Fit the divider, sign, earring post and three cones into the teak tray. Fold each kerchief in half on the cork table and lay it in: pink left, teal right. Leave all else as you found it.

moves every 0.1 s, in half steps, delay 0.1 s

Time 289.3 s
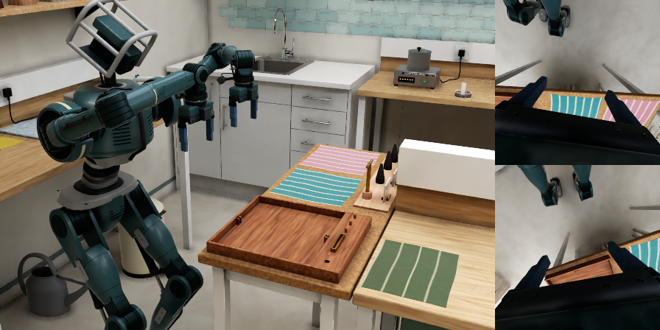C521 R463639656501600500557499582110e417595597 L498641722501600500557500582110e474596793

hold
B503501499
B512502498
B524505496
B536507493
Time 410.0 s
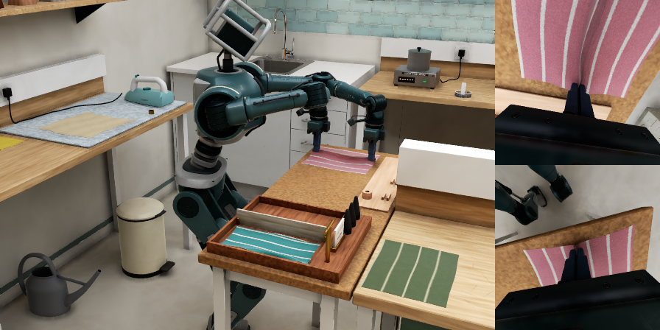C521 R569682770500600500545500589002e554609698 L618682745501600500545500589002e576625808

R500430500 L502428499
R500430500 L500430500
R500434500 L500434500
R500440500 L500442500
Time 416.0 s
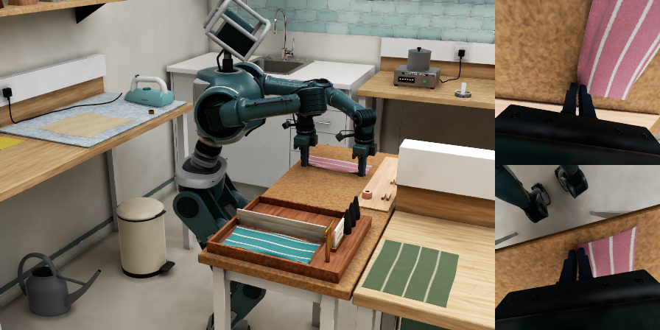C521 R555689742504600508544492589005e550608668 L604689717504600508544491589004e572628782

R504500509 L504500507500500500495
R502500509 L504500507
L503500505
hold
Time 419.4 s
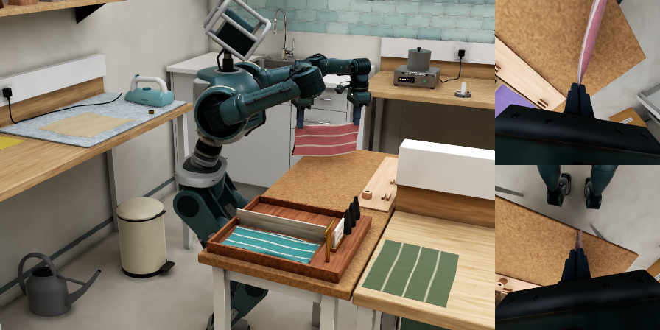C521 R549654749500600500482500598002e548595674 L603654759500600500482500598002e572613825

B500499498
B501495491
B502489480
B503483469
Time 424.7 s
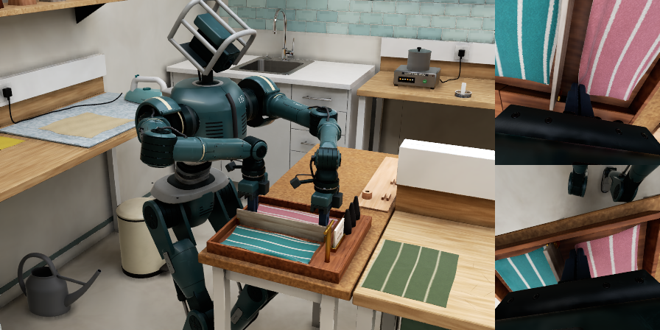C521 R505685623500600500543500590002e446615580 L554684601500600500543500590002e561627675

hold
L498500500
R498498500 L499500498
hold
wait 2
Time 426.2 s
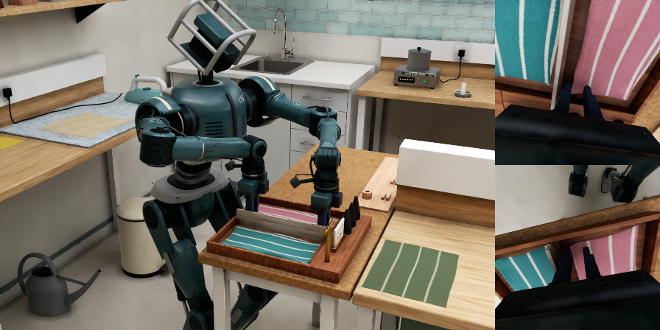C521 R505683623500600500542500591022e445614580 L554683600500600500543500590022e560627675

R500440500 L500440500
R493420503500500500505e484456507 L493420503500500500505
R482412508 L484412509
R470414516500500500514 L470416516500500500510
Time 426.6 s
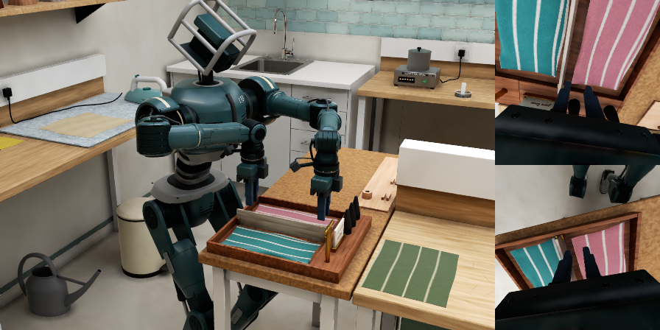C521 R503668624500600500542500591027e442606581 L552667601500600500543500591027e560619675

R456422521 L456426521
R456442521500500500505 L456444521500500500504
R468462515 L467462517
R482478508 L479480510
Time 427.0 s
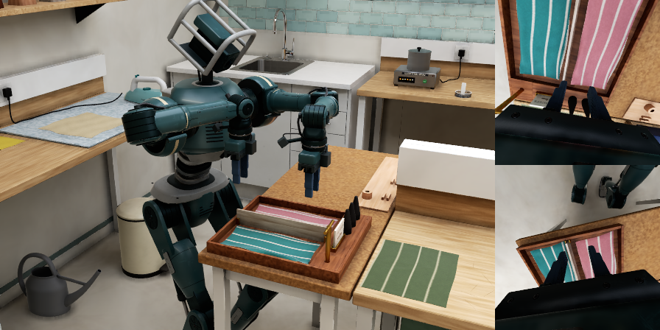C521 R494654628501600500542500591040e435600582 L544654605500600499543500591039e561612677

hold
hold
R500502500
hold
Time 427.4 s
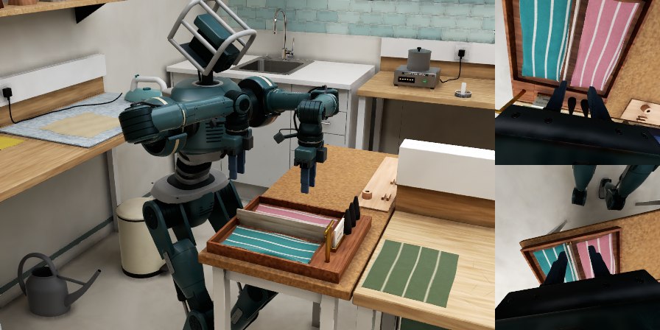C521 R494653629500600500542500591040e434600583 L543653606500600500542500591039e561612677

L500500500
R500500500
hold
hold
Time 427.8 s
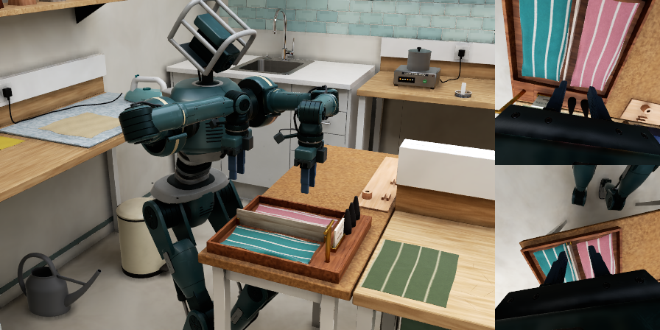C521 R493653629500600500542500591040e434600583 L543653606500600500543500591039e561612677

hold
hold
hold
hold
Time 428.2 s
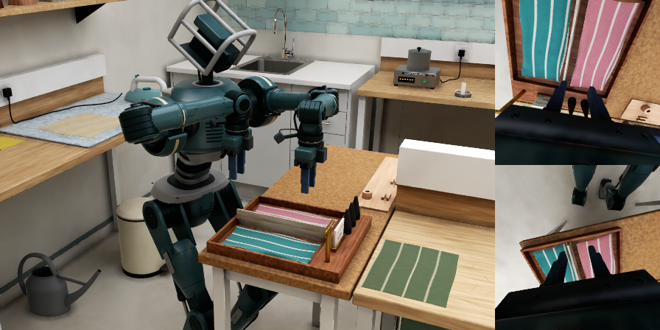C521 R493653629500600500542500591040e434600583 L543653606500600500543500591039e561612677

done
